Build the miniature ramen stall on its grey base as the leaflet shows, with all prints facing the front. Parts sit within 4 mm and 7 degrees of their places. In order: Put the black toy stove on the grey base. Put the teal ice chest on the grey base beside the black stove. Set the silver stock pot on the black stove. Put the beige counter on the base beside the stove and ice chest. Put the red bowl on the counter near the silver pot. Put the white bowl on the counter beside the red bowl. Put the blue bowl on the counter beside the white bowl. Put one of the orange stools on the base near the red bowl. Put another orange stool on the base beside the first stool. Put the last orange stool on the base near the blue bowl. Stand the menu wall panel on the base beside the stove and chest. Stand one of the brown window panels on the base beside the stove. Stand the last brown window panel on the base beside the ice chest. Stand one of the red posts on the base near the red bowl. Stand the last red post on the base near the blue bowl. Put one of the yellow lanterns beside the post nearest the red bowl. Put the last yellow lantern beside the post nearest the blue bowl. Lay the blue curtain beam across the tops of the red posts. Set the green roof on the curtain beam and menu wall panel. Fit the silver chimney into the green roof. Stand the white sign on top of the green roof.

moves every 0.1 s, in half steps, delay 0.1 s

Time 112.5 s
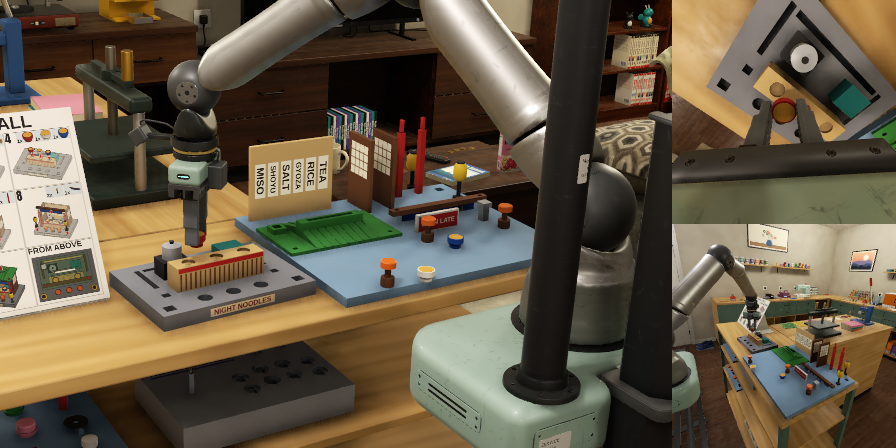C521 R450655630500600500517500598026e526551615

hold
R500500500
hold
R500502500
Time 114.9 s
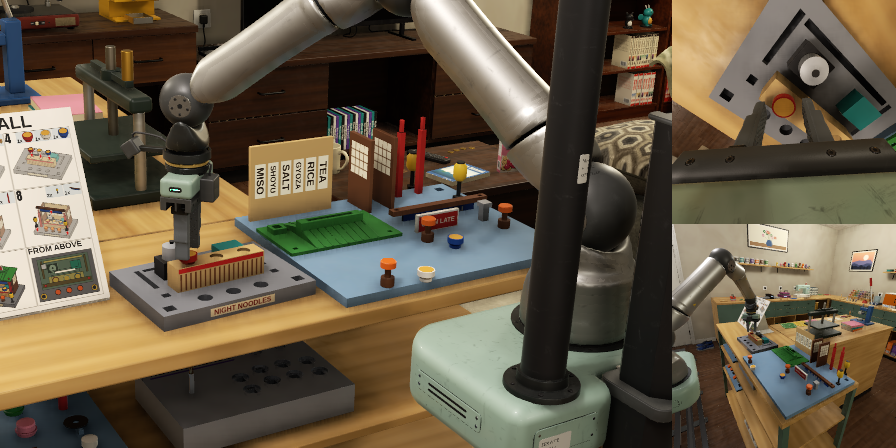C521 R451656630499600500517500598040e529549615

R601482519
R618492522
R624498523
R624502523500500498504
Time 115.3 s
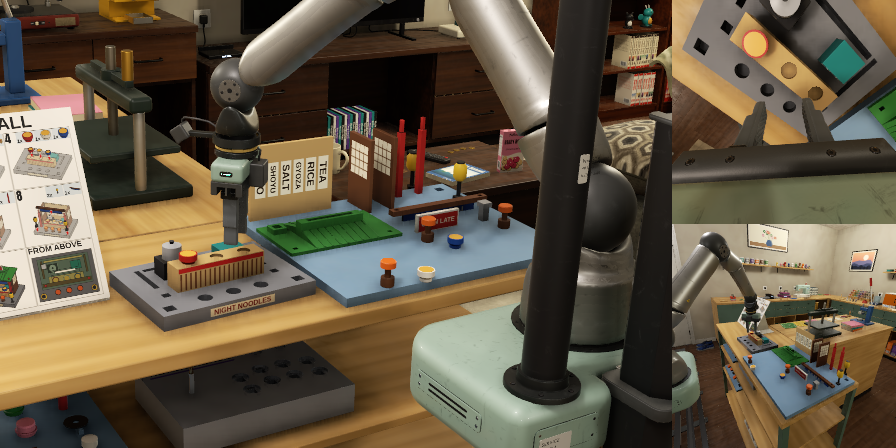C521 R474652635499600500517500598040e545537614

R626504523
R626506525
R626508523
R624510523
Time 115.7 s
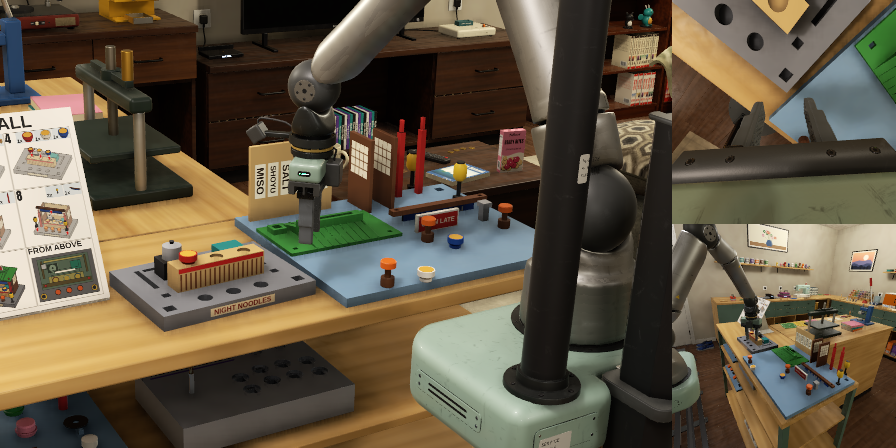C521 R502653640499600500518500598044e560530610

R622514523
R622520523
R613532521
R596542518
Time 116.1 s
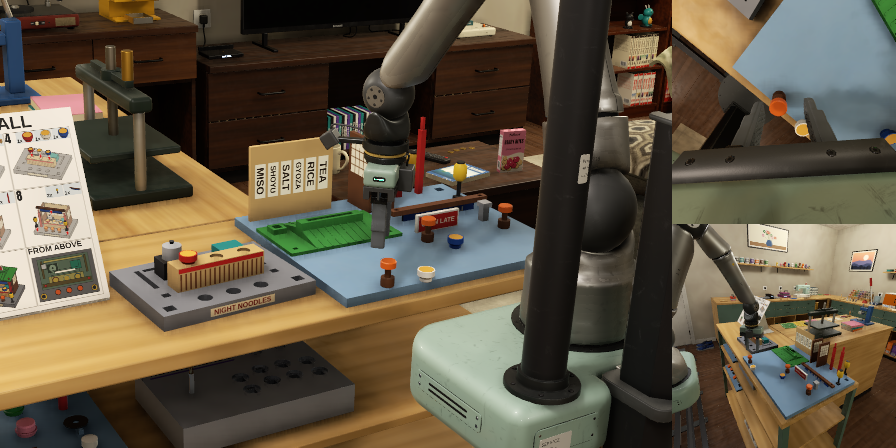C521 R525656644500600500517500598044e569527608

R563544511
R534540506
R513524502
hold
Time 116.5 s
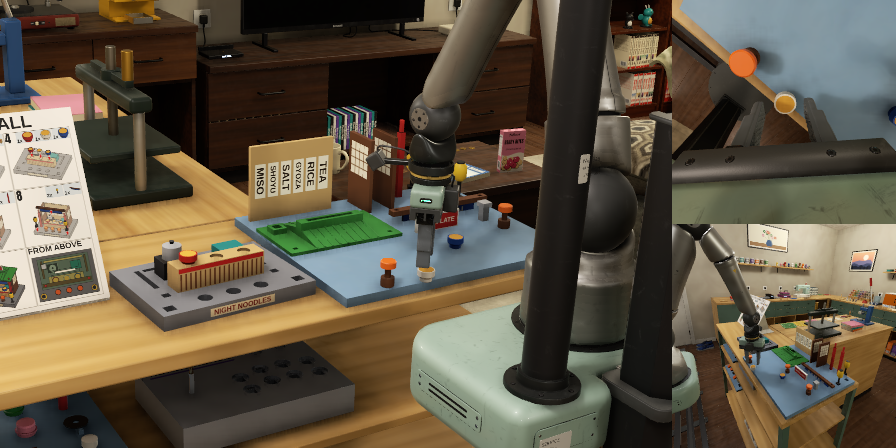C521 R541666647500600500518500598044e572529614

hold
hold
R500514500
R500526500
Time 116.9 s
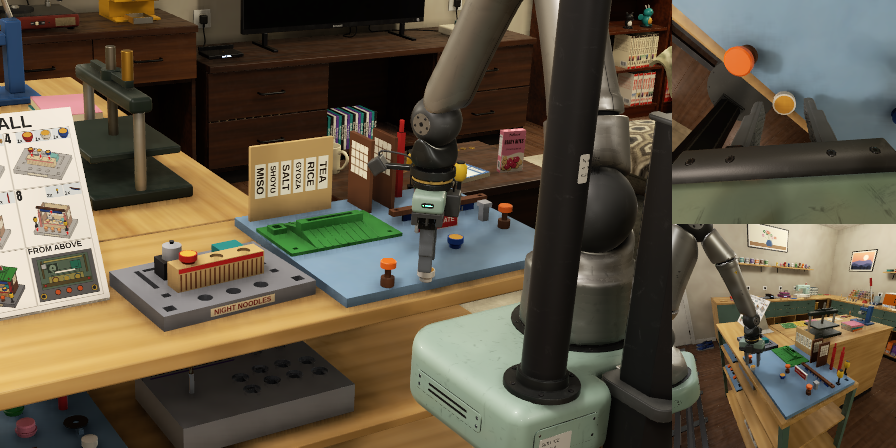C521 R541667647500600500517500598044e571530615

R498522502
R498512500
hold
R502502500
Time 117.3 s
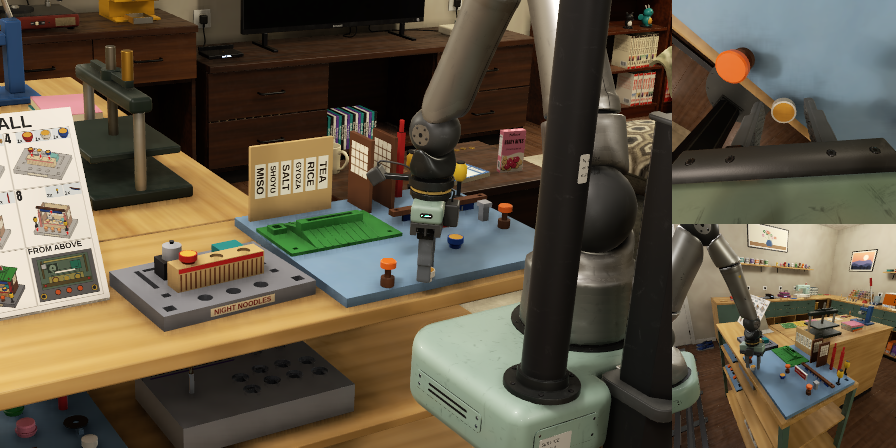C521 R541671647500600500517500598044e569531618

hold
R500500500500500500460
R500500500500500500460
R500500500500500500467
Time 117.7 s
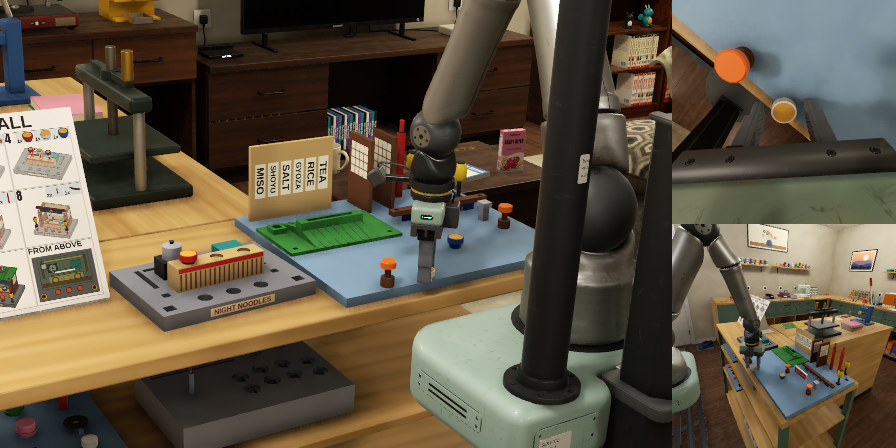C521 R541671647500600500517500598027e569531618

hold
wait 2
R496478501
R488454502
R465444506e515482469
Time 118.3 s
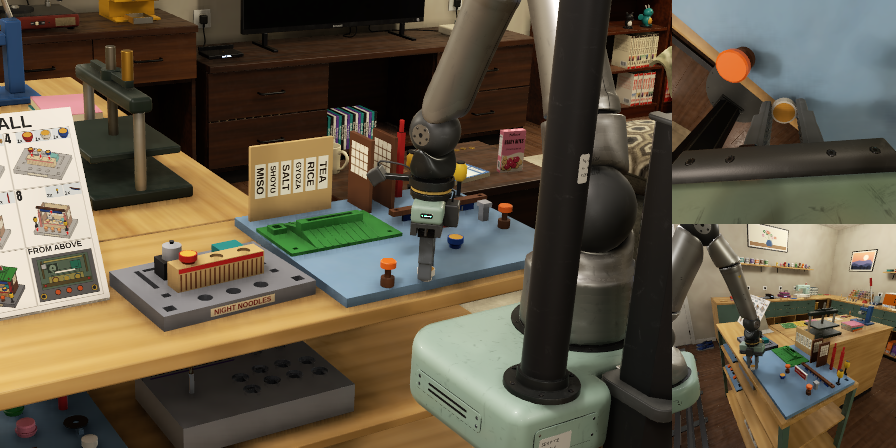C521 R540668647500600500518500598026e571529614

R435446511
R410458518
R393470517
R387482516
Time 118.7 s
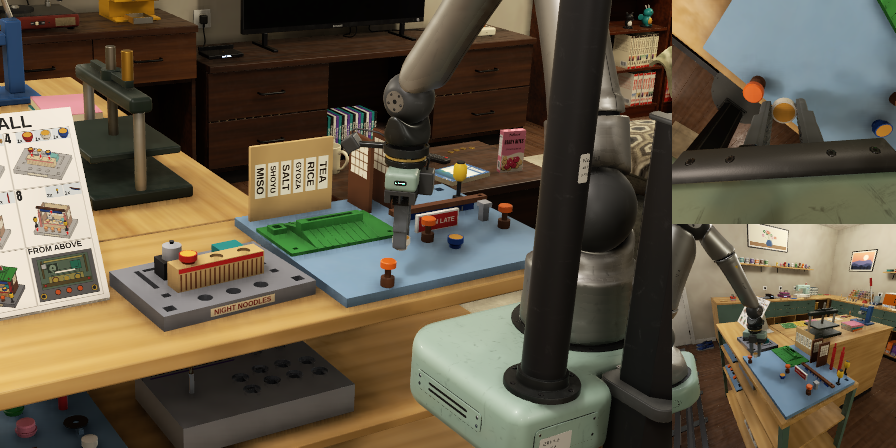C521 R525657650500600500517500598026e567529613

R386488510
R386490500
R385488492
R387488479
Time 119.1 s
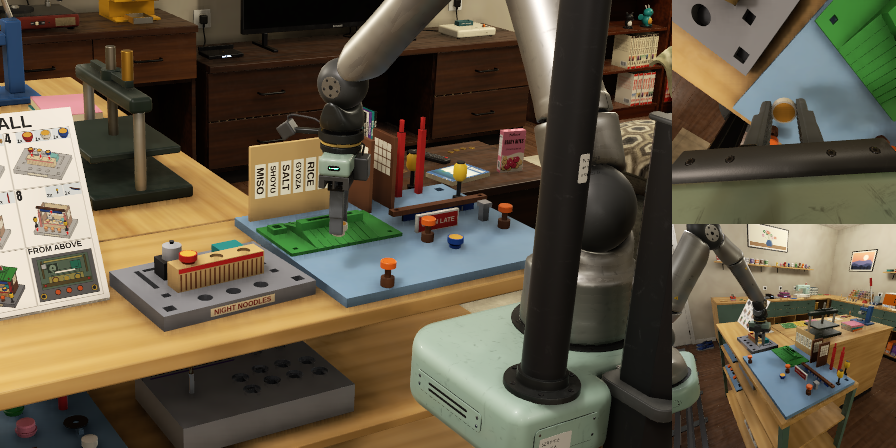C521 R499654651500600500518500598026e555535618

R389490471
R392490462
R395492455
R405502458
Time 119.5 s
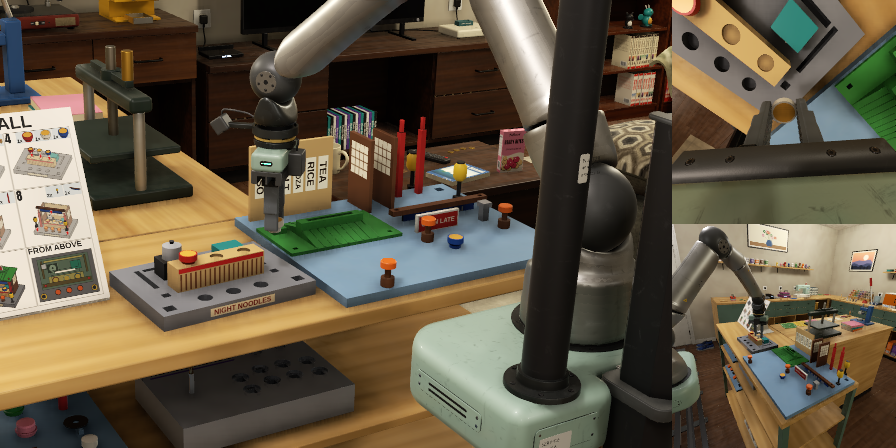C521 R475652644500600500517500598026e542541618

R419514463
R447524477500500502500
R473528486
R489518496
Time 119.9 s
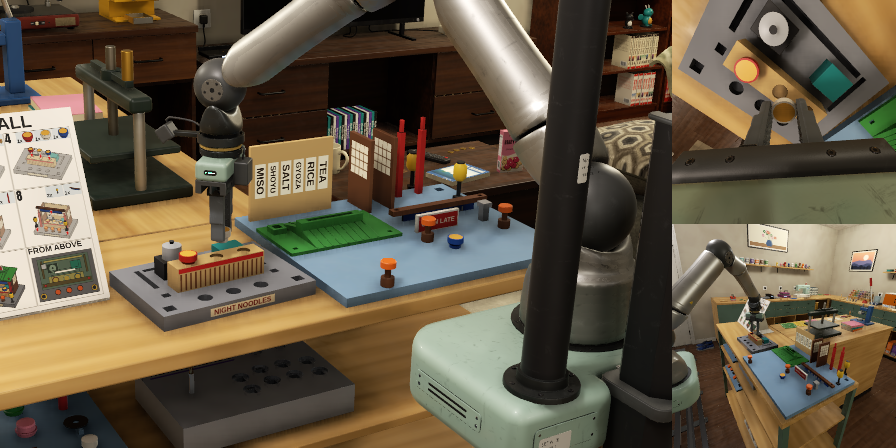C521 R460655637500600500517500598026e532547617

hold
hold
R502500500
hold
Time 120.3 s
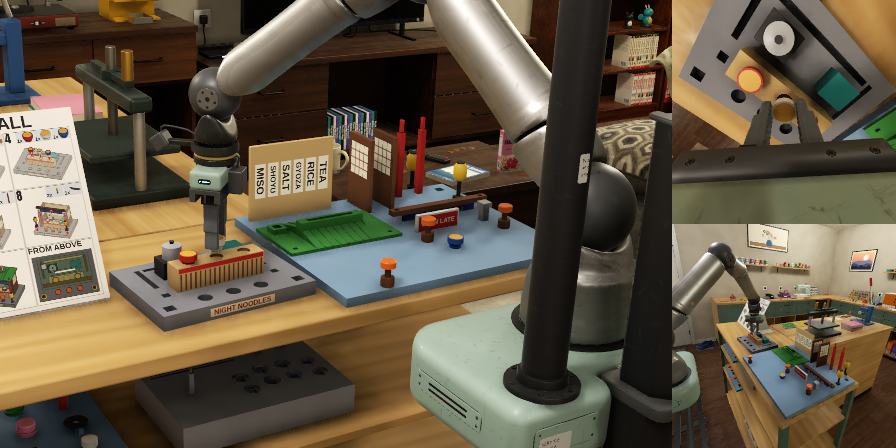C521 R459657637500600500517500598026e532547618

hold
R500508500
R500514500
R500514500
R500512500
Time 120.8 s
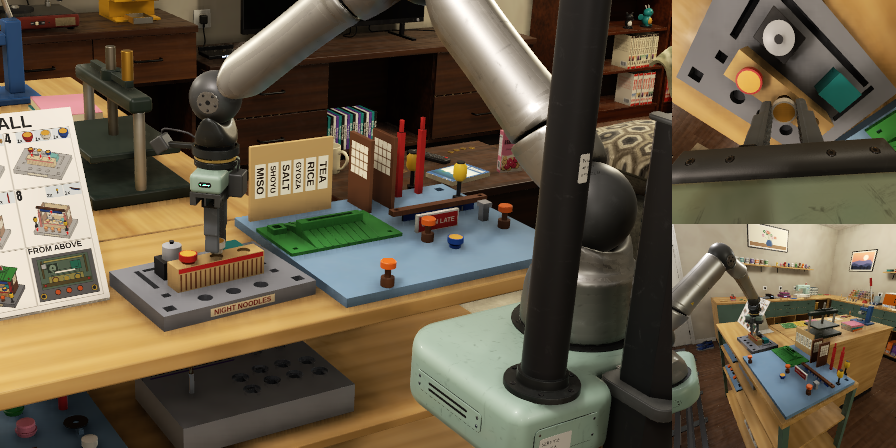C521 R459658637500600500517500598026e531548618

R500514500
R500514500
hold
R500504500
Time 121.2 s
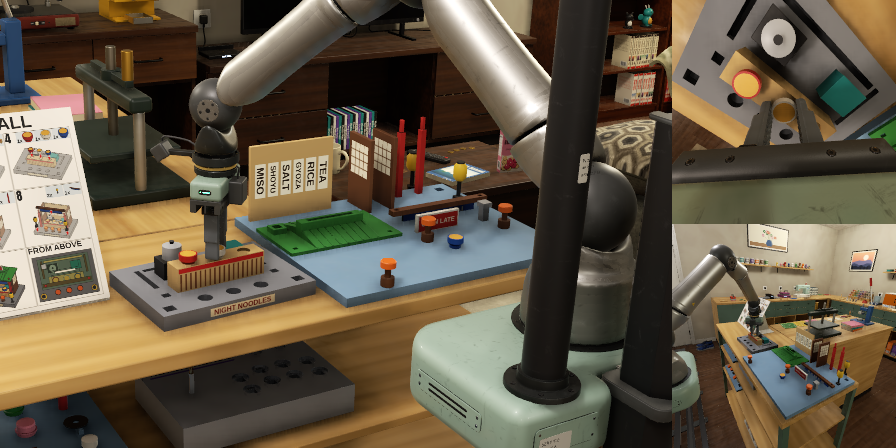C521 R459661637500600500517500598026e530549618

hold
R500502500
hold
hold
R500502500500500500514
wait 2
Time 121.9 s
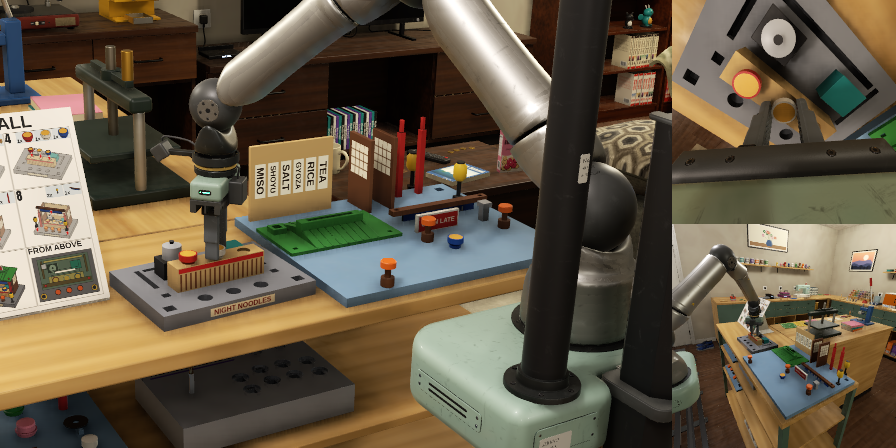C521 R459661637500600500518500598040e530549618

R500500500
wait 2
R502478502
R509458505
R533458517
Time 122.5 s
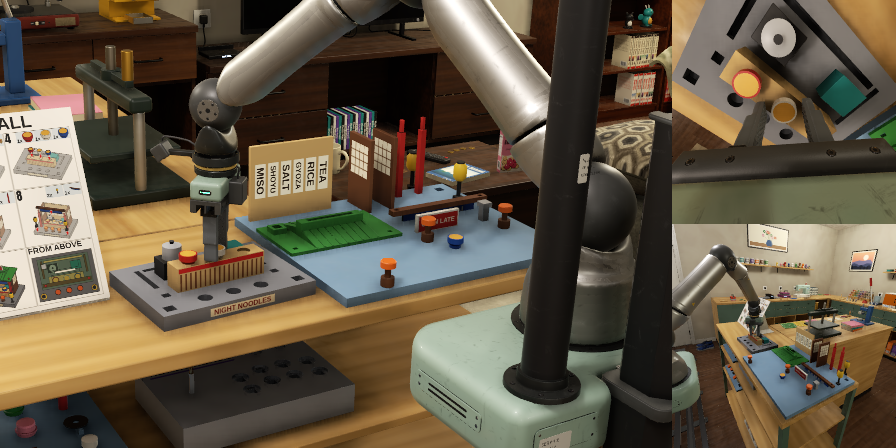C521 R460658637500600500517500598040e532547617

R562472532
R591482545
R608490550
R615496555e573472510
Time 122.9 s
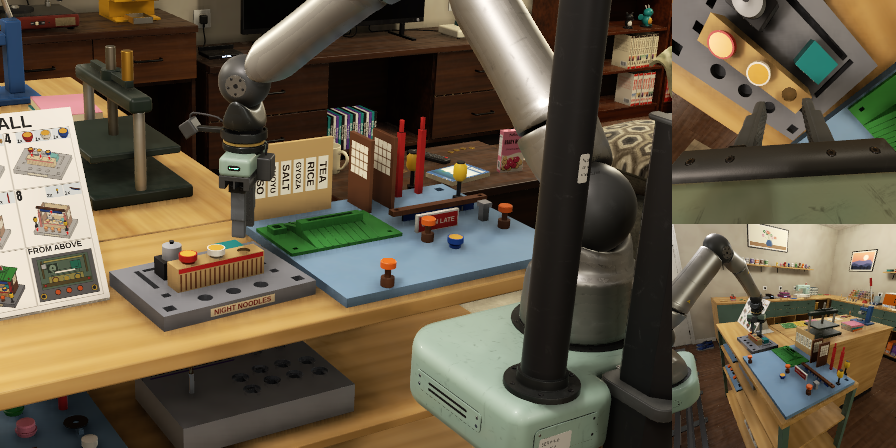C521 R475652645499600500517500598040e546539618

R616502557500500498504e569476510
R616504557e562480507
R613504555
R613506555
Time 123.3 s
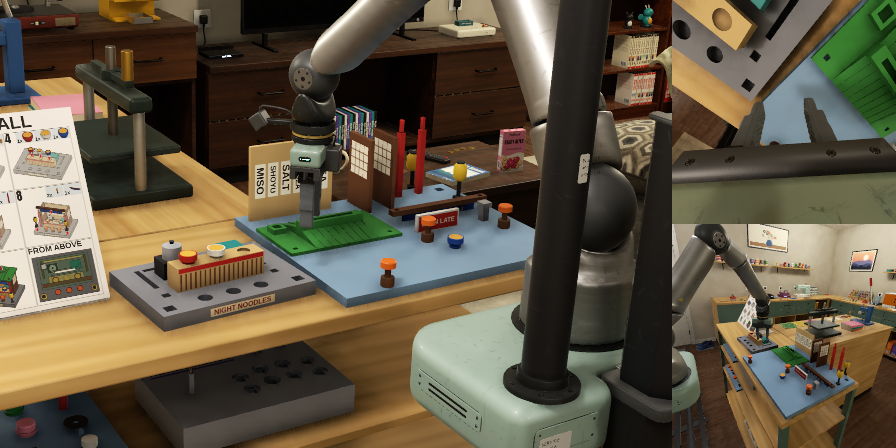C521 R501653657500600500517500598044e560535620

R615506555
R615506555
R615510555
R614514557
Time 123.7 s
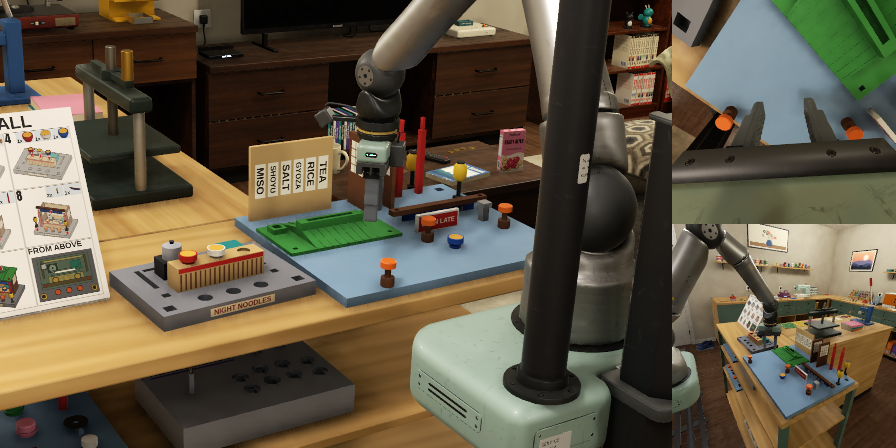C521 R523654668500600500517500598044e569533620

R611520556
R604532551
R591540543
R558544528
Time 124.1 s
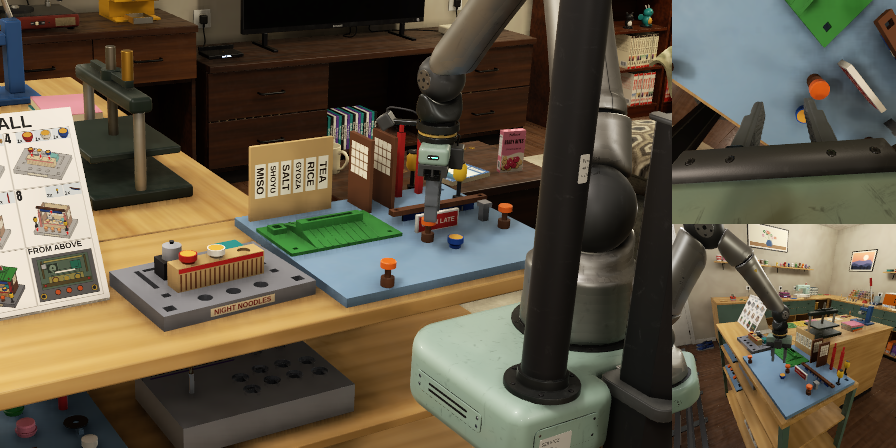C521 R550660681500600500517500598044e581536627

R531540515
R509524505
R502508500
R500500500
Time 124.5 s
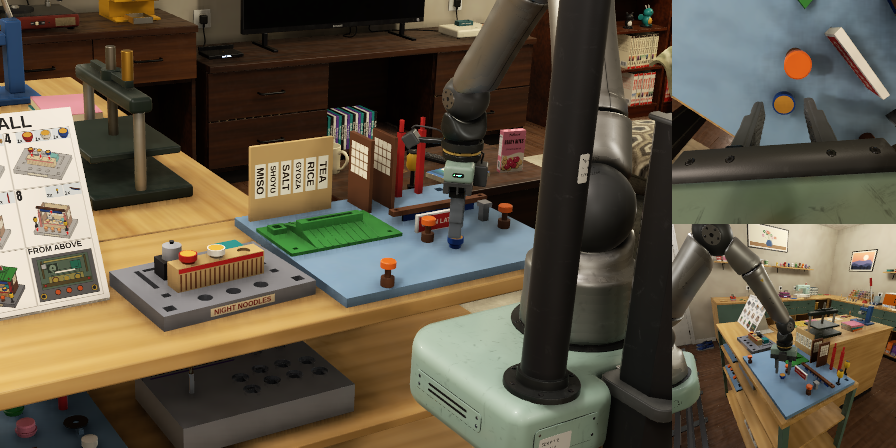C521 R556667684500600500517500598044e582539631

hold
hold
hold
R500514500
R500526500
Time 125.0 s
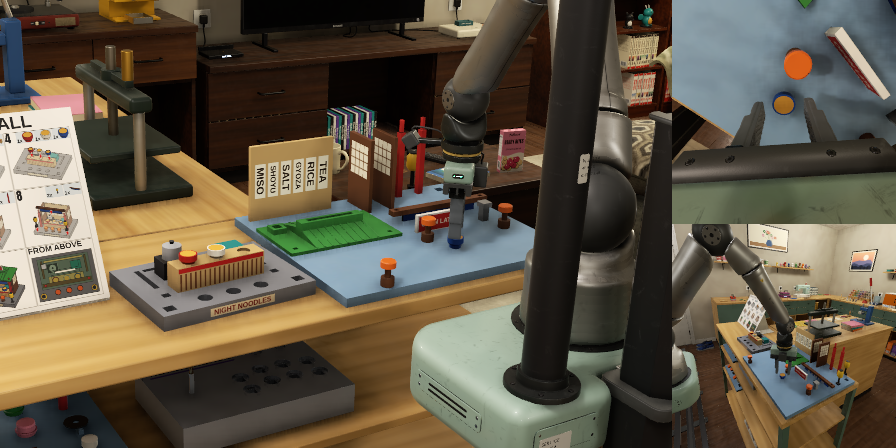C521 R556667684500600500517500598044e582539631

R500522500
R500512500
R500506500
hold
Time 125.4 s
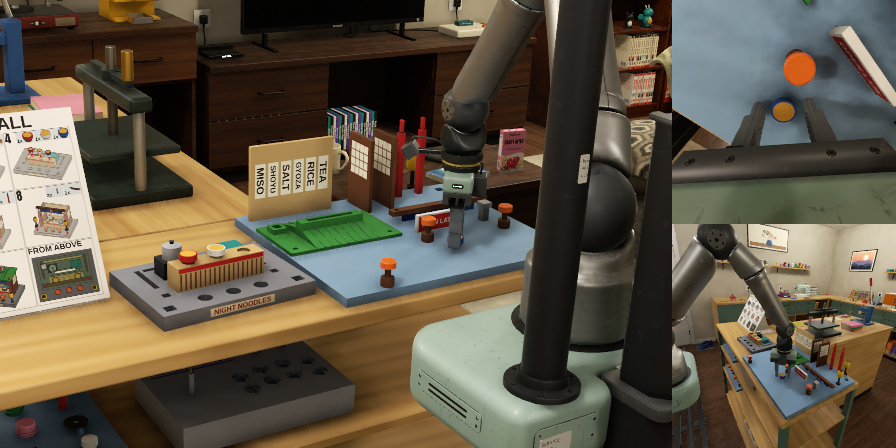C521 R556671684500600500517500598044e582541634

hold
R500500500500500500460
R500500500500500500460
R500500500500500500464
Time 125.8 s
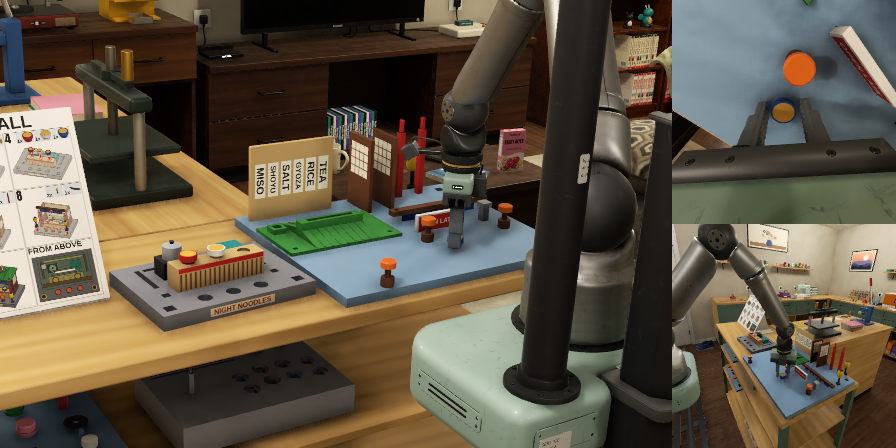C521 R556671684500600500517500598027e582541634

hold
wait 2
R495474495
R486448488
R462440466
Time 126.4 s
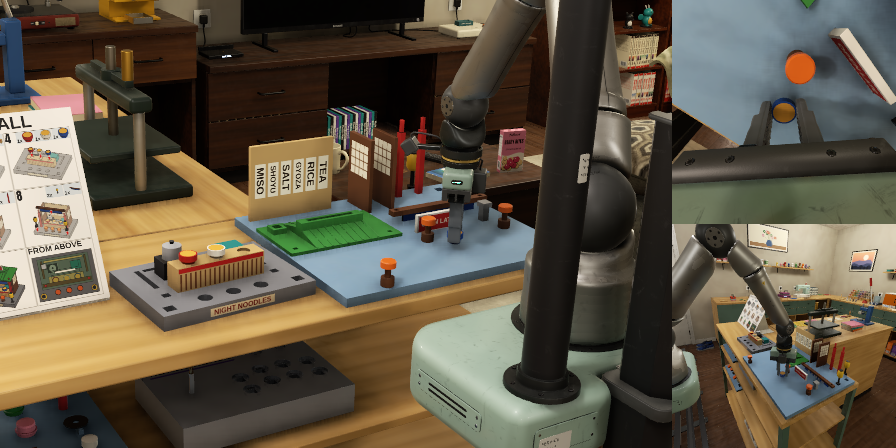C521 R555667683500600500518500598026e582540633

R434446447
R415460430
R405476423
R399484424
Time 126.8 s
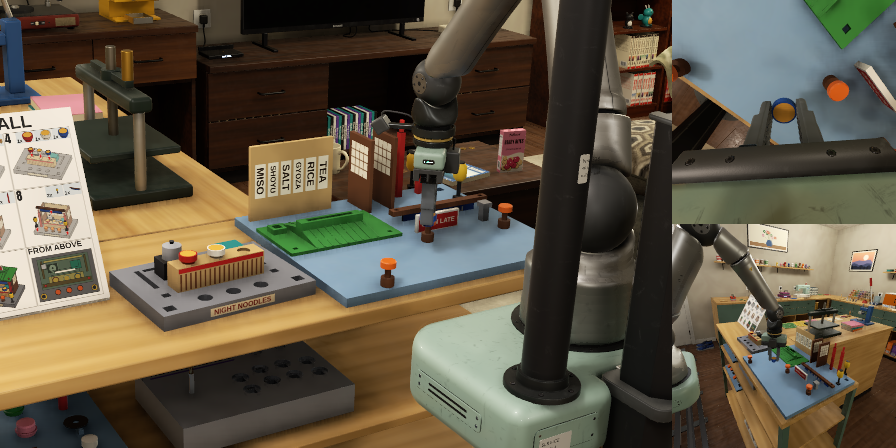C521 R537656668500600501518499598026e574531619

R396488429
R391490436
R386490443e457508497
R382488452
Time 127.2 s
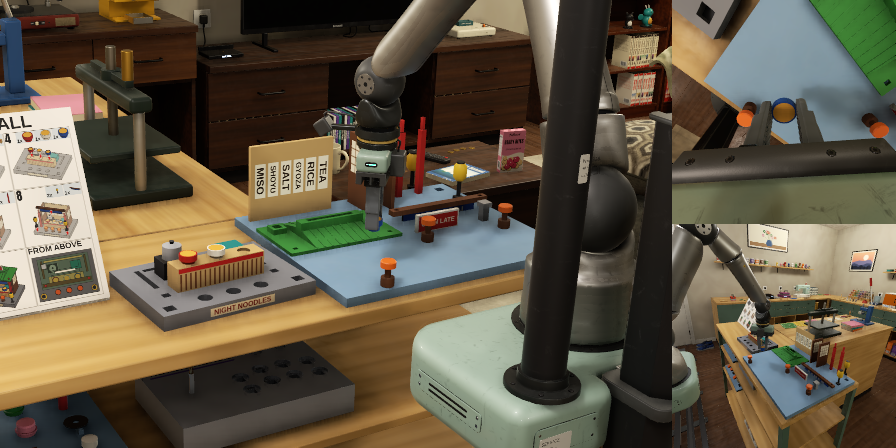C521 R517654656501600500518499598026e567531615

R380488462
R377492469
R376494475
R382500478500500502500
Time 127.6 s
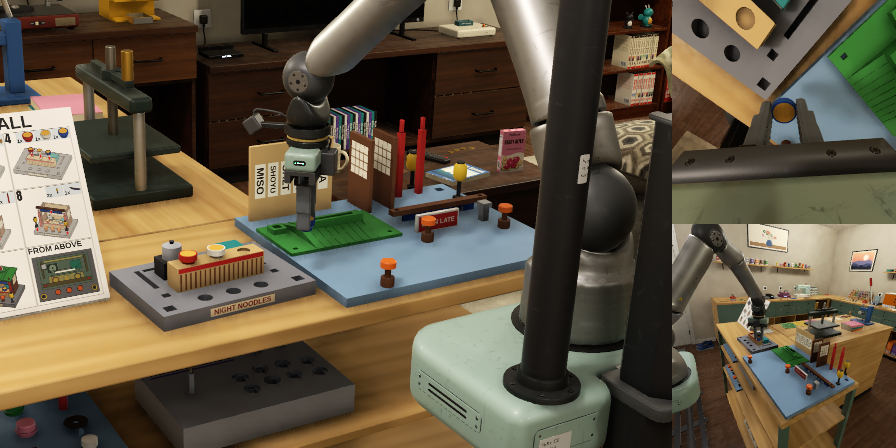C521 R486652647501600500518500598026e551537617

R395510482
R429524488
R462530492
R485520496
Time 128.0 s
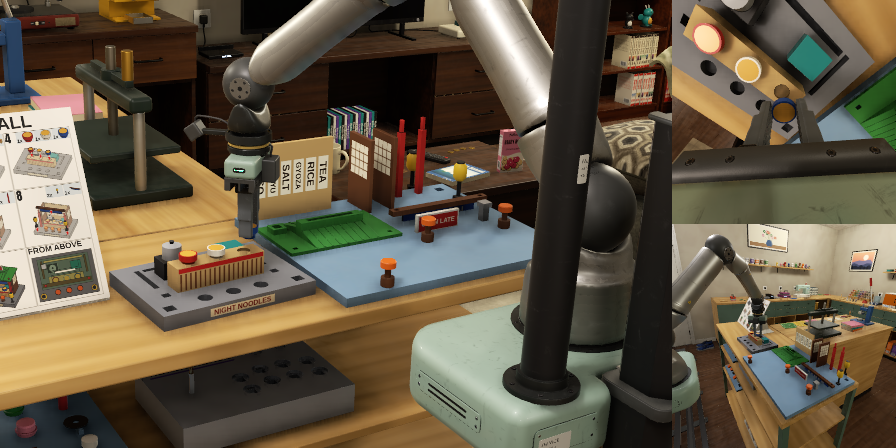C521 R470656644500600500517500598026e539544620

R496508499
hold
hold
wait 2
R500506502
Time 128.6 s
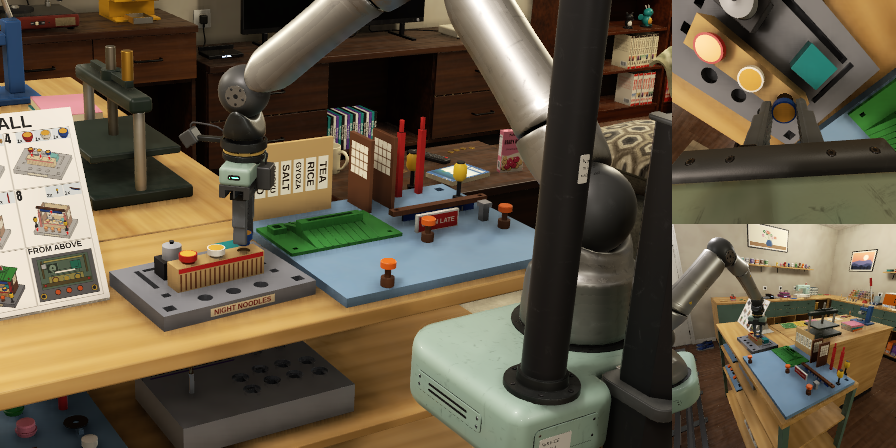C521 R469657644500600500517500598026e538545620

R500512502
R500514500
R500512500
R500514500
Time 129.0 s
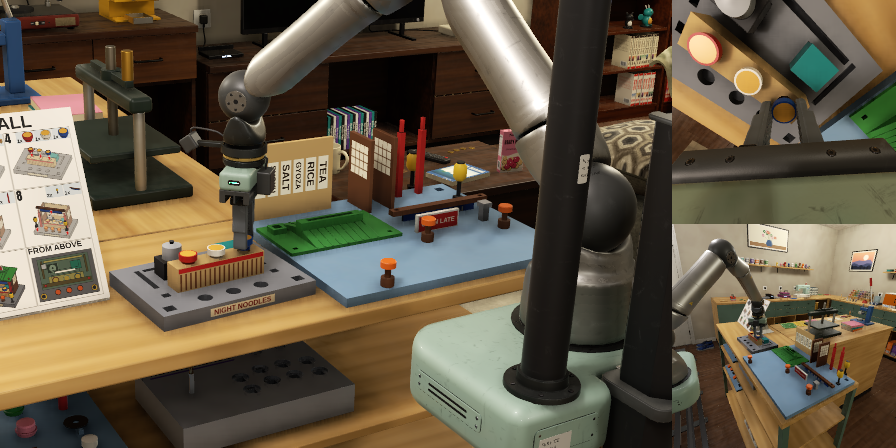C521 R469660644500600500517500598026e537546621

R500514500
hold
R500502500
hold
hold
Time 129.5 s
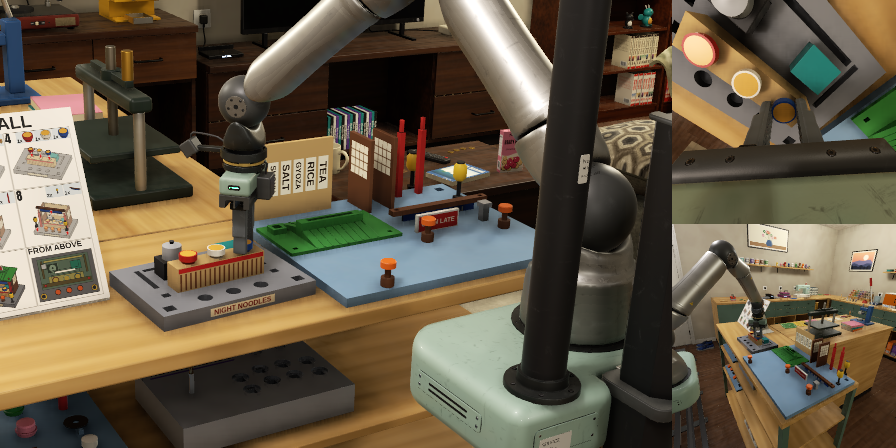C521 R469661644500600500517500598026e537547621

R500502500500500500514
hold
hold
hold
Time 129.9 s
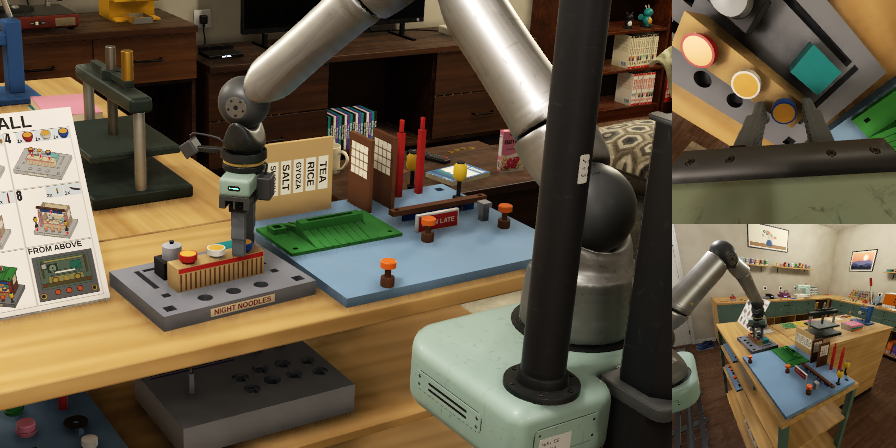C521 R469661644500600500518500598040e537547621

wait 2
R502480500
R506462499
R528456497500502500500
R554462497500506500500
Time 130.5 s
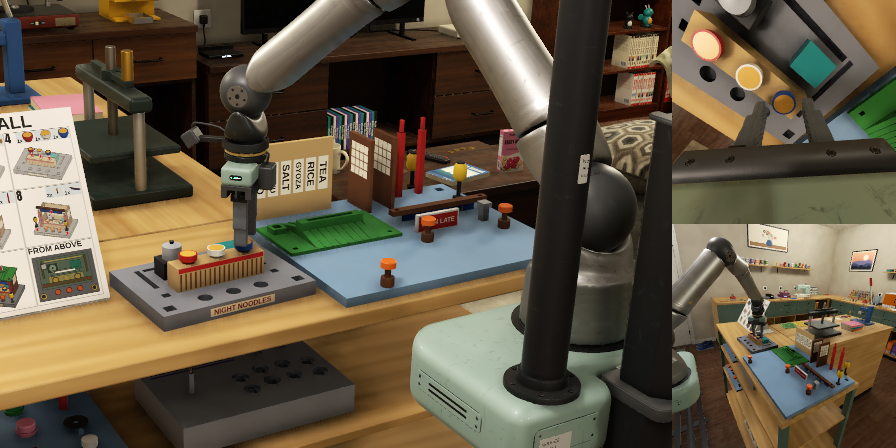C521 R472655643500600500518500598040e541543619

R585470497500510500500
R605482496500514500500
R615490494498518500500
R617496494498520498500
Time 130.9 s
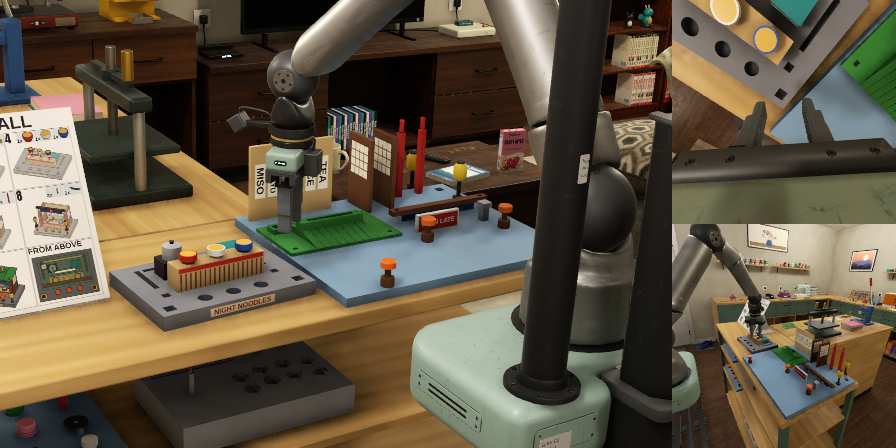C521 R490650643499600501526500597040e551535614

R619502493500518498500
R615512494500516498500
R603526494500514498500
R582538496500510500500
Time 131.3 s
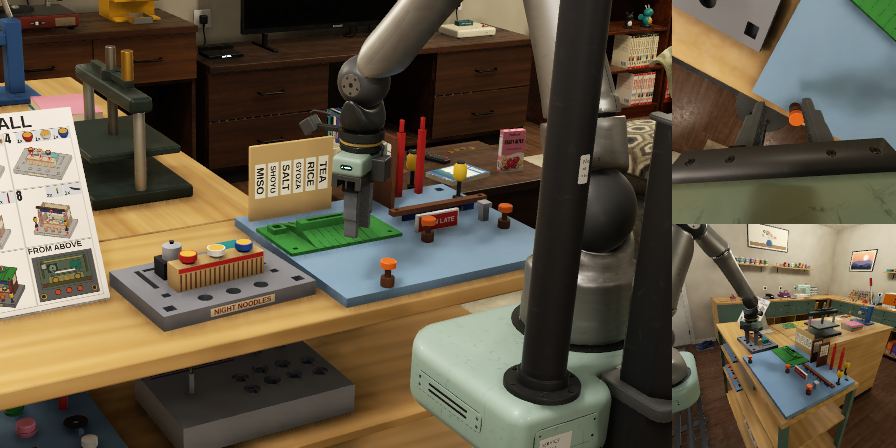C521 R516652641500600500539500592040e564527606

R552542497500506500500
R526538497
R506522499
R500506500
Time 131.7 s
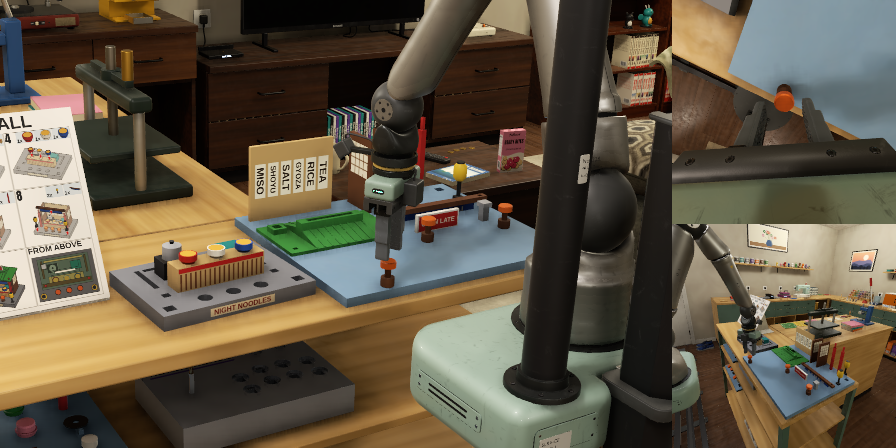C521 R525661641500600500543500591040e566528608

hold
hold
R500526502
R500548502
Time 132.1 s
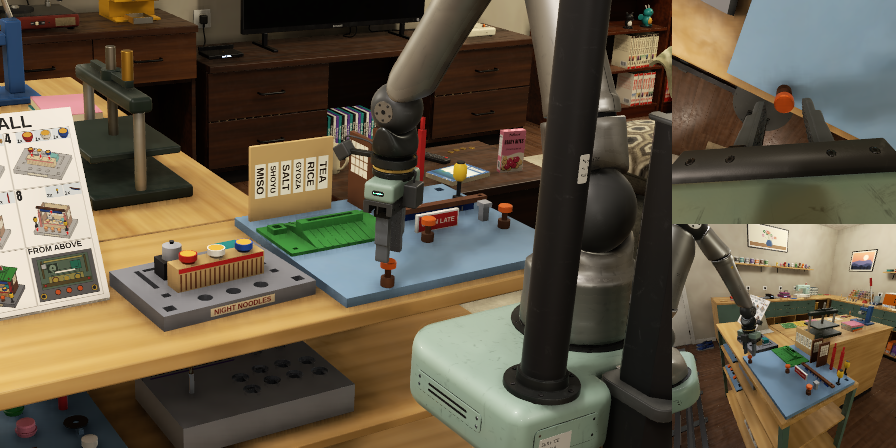C521 R526663641500600500542500591040e565529610

R498540500
R500518498
hold
hold
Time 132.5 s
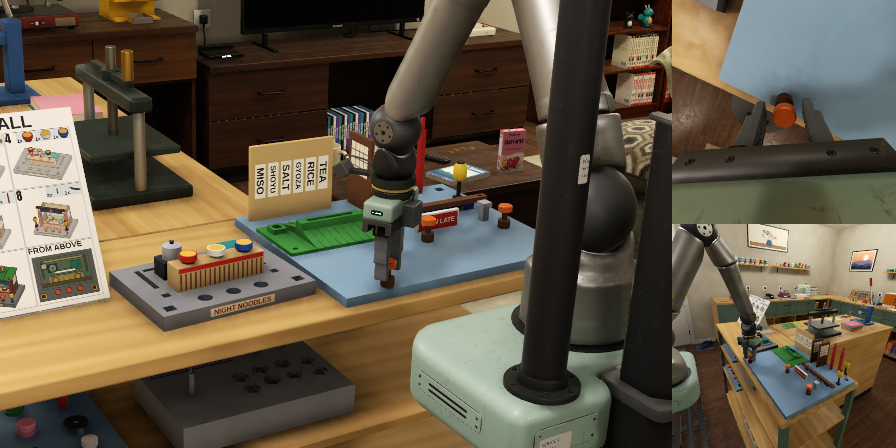C521 R525668640500600500542500591040e562531613

R500500500500500500460
hold
hold
hold
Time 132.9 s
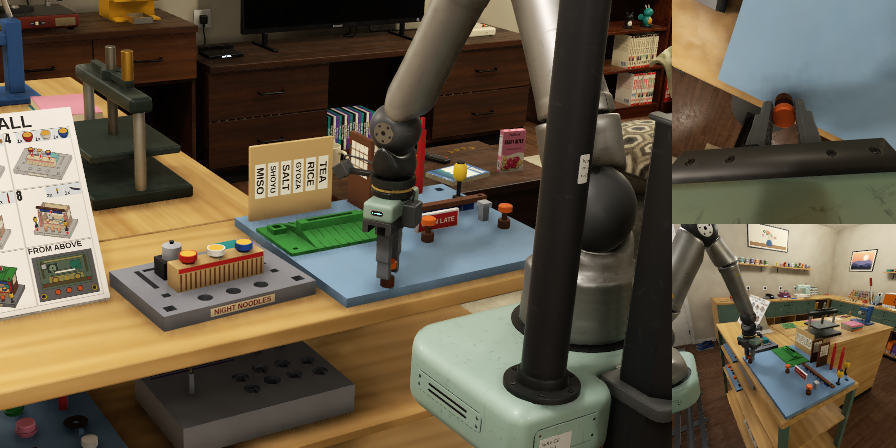C521 R525668641500600500542500591023e562531614

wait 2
R494476499
R479452496
R446448483
R412458473
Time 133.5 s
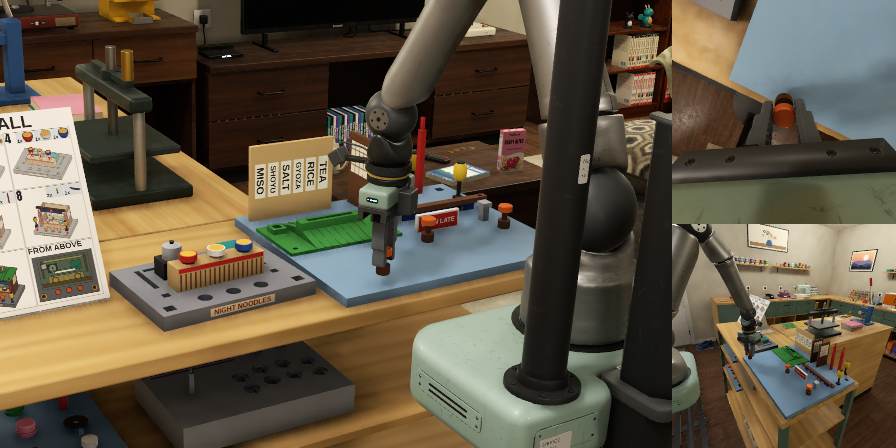C521 R520660639500600500543500591023e563528608

R388472465
R382484462
R378494462
R377500461
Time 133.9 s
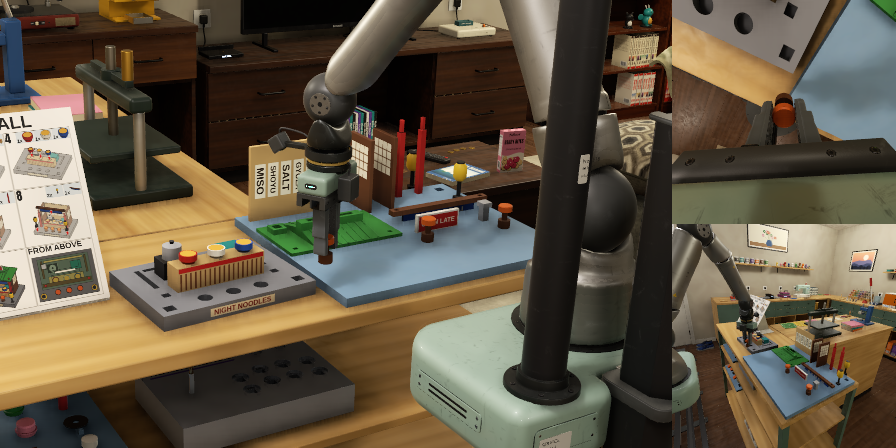C521 R494656631500600500542500591023e552532608

R377504461e431536514
R380508462
R386514465
R399522467
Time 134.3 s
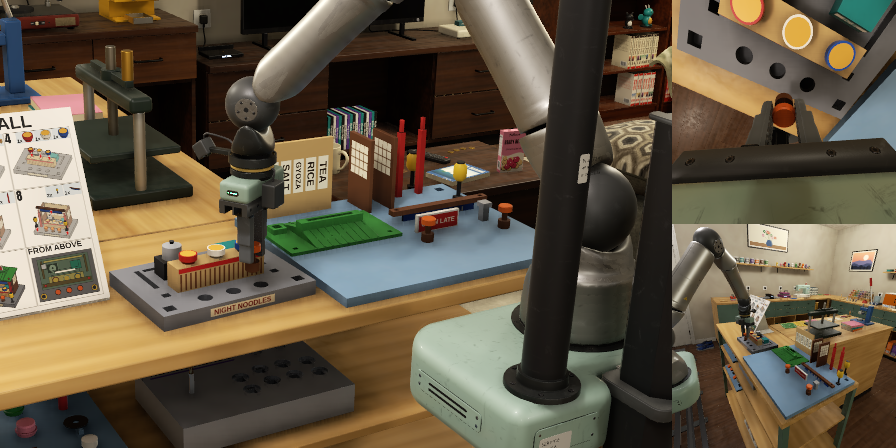C521 R468658623501600500543500591023e535541610

R429528478
R461530488
R485520496
R496508499
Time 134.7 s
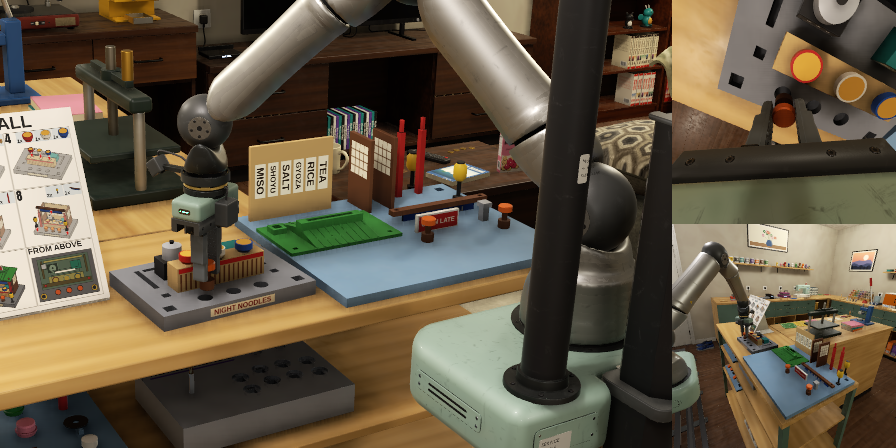C521 R457663619500600500543500591023e527547610

hold
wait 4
R502500502
hold
hold
